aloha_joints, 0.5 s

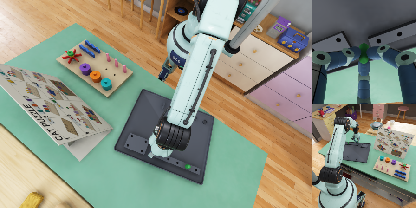R joints -17 48 71 -3 53 -35, 579 185 91, 1 0 -100, 59 81 1, 10, tips 0 -14 144, 11 7 144, -11 6 144. Torso joints 274. Base. Camera 697 154 688, -41 -13 -90, -57 81 14
[-0.299, 0.841, 1.237, -0.051, 0.924, -0.612, 0.07, 0.000, -0.014, 0.144, 0.011, 0.007, 0.144, -0.011, 0.006, 0.144, 0.274, 0.000, 0.000, 0.000]

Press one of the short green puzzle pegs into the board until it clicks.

[-0.135, 0.641, 1.561, -0.032, 0.797, -0.774, 0.00, 0.000, 0.002, 0.135, -0.009, -0.005, 0.130, 0.008, -0.005, 0.129, 0.274, 0.000, 0.000, 0.000]
